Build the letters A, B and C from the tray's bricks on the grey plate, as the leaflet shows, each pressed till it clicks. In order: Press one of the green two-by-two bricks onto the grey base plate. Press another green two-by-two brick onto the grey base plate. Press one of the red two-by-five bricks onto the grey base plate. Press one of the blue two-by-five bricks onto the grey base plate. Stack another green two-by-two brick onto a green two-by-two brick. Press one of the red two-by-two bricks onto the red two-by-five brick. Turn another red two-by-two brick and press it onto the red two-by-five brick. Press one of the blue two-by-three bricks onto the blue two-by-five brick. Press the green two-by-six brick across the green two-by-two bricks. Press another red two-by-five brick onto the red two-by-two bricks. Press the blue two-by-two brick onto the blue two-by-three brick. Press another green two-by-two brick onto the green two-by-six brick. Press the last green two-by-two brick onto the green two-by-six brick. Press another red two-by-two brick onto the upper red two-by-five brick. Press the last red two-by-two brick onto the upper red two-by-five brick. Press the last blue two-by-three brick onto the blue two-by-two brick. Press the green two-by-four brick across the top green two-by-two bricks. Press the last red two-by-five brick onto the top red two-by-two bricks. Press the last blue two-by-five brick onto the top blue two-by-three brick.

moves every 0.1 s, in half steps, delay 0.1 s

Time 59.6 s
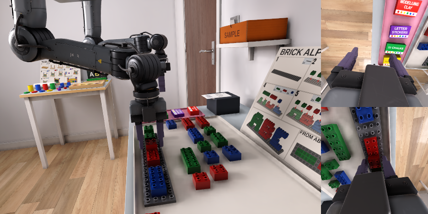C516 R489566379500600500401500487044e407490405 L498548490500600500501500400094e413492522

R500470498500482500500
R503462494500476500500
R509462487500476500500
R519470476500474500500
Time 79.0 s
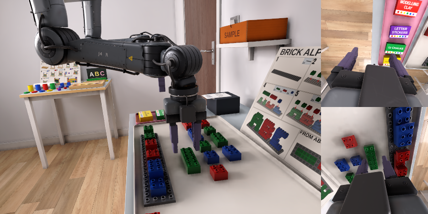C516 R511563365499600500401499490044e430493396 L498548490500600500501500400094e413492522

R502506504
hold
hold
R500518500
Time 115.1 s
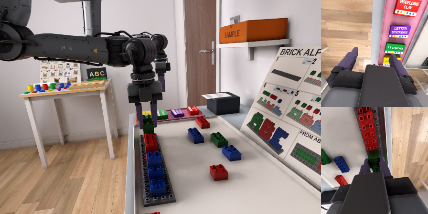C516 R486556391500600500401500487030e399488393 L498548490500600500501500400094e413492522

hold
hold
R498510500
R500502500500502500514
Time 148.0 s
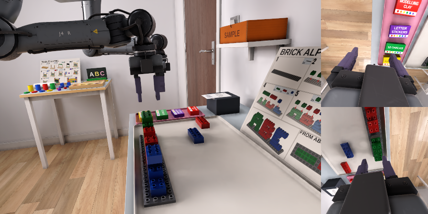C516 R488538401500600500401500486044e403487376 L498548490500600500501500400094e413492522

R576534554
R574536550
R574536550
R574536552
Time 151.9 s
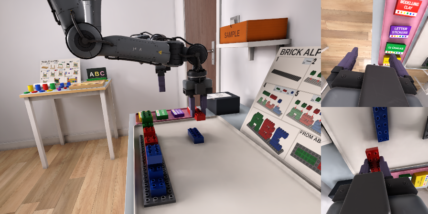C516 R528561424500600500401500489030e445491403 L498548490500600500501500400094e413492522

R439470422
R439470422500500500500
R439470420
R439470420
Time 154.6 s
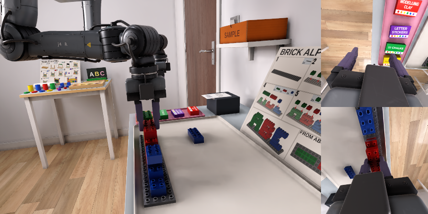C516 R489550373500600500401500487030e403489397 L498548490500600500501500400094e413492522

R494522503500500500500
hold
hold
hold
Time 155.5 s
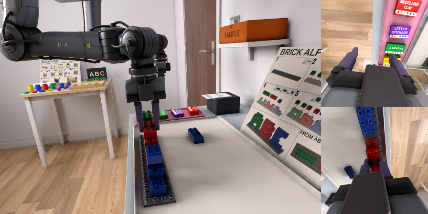C516 R489551373501600500401501486030e403489399 L498548490500600500501500400094e413492522

hold
hold
hold
hold
R500478500
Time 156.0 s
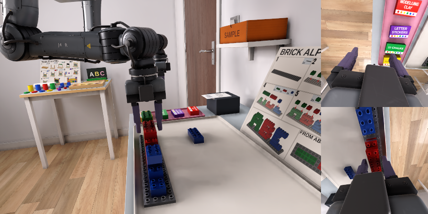C516 R489551373500600500401500487044e403489398 L498548490500600500501500400094e413492522

R502456502
R512446513
R527450527
R547488545
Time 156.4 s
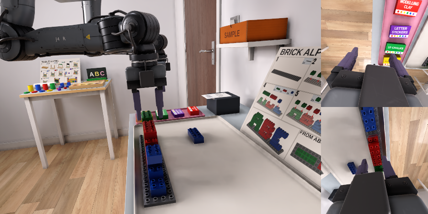C516 R490543374501600500401501487044e402489394 L498548490500600500501500400094e413492522

R561530562
R566550569
R566552569
R566550567
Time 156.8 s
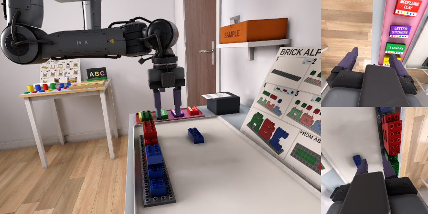C516 R504548389500600500401500487044e412491389 L498548490500600500501500400094e413492522

R566548569
R564550569
R561550564
R541548544
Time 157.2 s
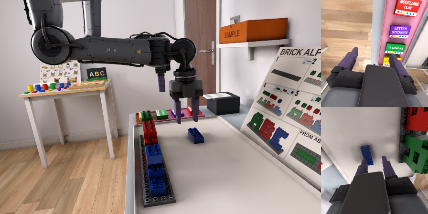C516 R519559404500600500401500487044e428493393 L498548490500600500501500400094e413492522

R521540522
R505524508
hold
hold
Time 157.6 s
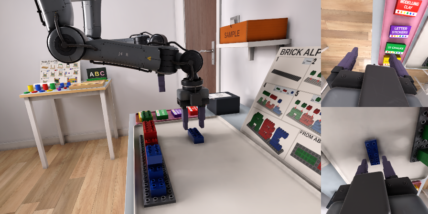C516 R523566408500600500401500487044e436493398 L498548490500600500501500400094e413492522

R500500498
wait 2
R500518500
R500534500
R500532500
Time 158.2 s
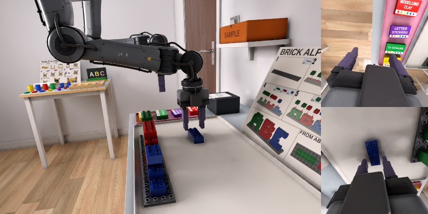C516 R523567408501600500401501487044e436493399 L498548490500600500501500400094e413492522

R500520500
hold
R500502500
R500500500500500500472
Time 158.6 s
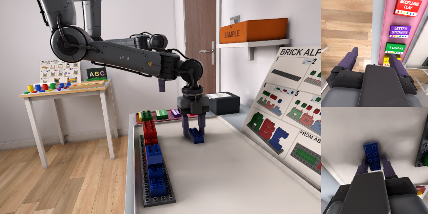C516 R523573408500600500401500487044e437492400 L498548490500600500501500400094e413492522

hold
hold
hold
hold
hold
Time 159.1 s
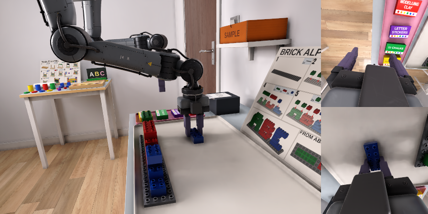C516 R523573408500600500401500487031e437492400 L498548490500600500501500400094e413492522

hold
hold
R500482500
R500462498
R492440485
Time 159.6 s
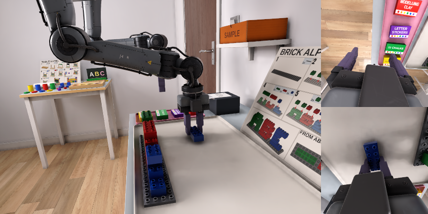C516 R523571408501600500401501487030e437492400 L498548490500600500501500400094e413492522

R482428468
R470438445
R459458426
R457470418
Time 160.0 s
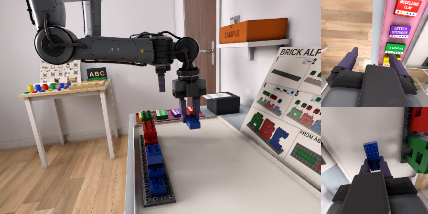C516 R519557401501600500401501487030e430493394 L498548490500600500501500400094e413492522

R456474416
R456474416
R456474416
R456474416
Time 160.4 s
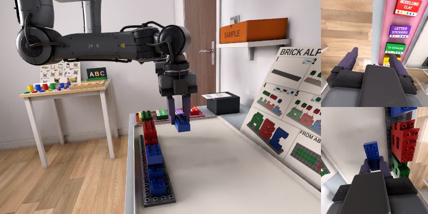C516 R510551383501600500401501487030e420493392 L498548490500600500501500400094e413492522

R457474418
R457474418
R457478418
R457496420
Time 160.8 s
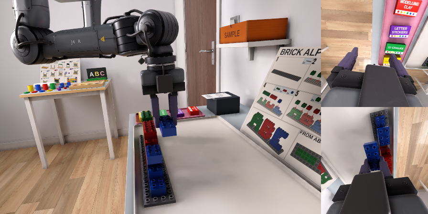C516 R499544362501600500401501487030e415492394 L498548490500600500501500400094e413492522

R462516430
R477532456
R492536483
R500522498
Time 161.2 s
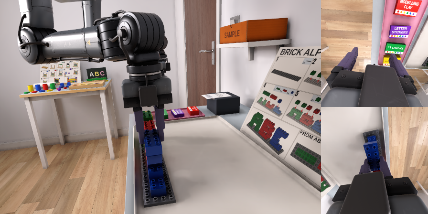C516 R492548349500600501401500487030e416492398 L498548490500600500501500400094e413492522

hold
hold
hold
R502506498
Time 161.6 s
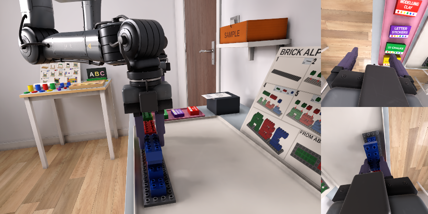C516 R492550349500600500401500487030e416492399 L498548490500600500501500400094e413492522

R502510498
R500506502
R496504504
R502504502
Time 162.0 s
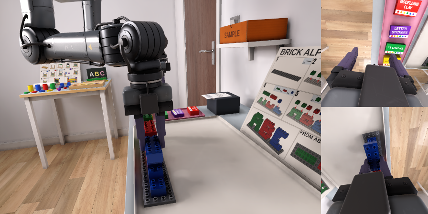C516 R492551349500600500401500487030e417492399 L498548490500600500501500400094e413492522

R508504499
R504508500
R498510500
R496518502
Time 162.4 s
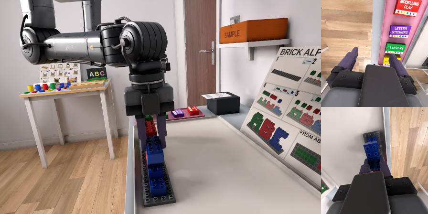C516 R492551349500600500401500486030e417492398 L498548490500600500501500400094e413492522

R494526505
R494522505
hold
hold
R496512502
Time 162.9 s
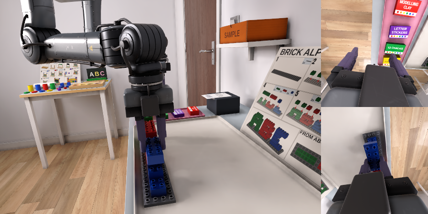C516 R492552349500600500401500486030e417492399 L498548490500600500501500400094e413492522

R500504500500500502514
R500502500
hold
hold
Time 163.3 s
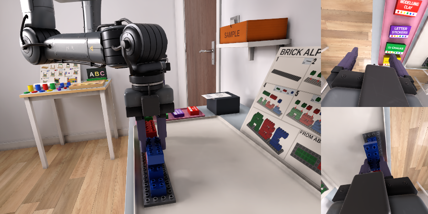C516 R492552349500600500401500486030e417492398 L498548490500600500501500400094e413492522

hold
R500500500
hold
hold
hold
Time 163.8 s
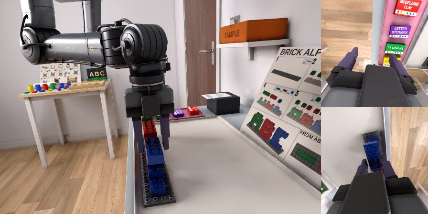C516 R492552349500600500401500486044e417492398 L498548490500600500501500400094e413492522

R500484500
R500466498500500500540
R495444489500500500540
R489432475500500500540
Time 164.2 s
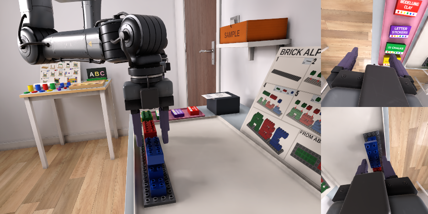C516 R492547349500600500401500486044e417492397 L498548490500600500501500400094e413492522

R476448450500500500540
R466472429500500500538
R463486422
R463492424
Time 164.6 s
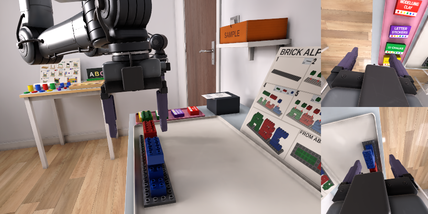C516 R486537336500600500401500486087e418492395 L498548490500600500501500400094e413492522

R471496441
R481496460
R490498481
hold
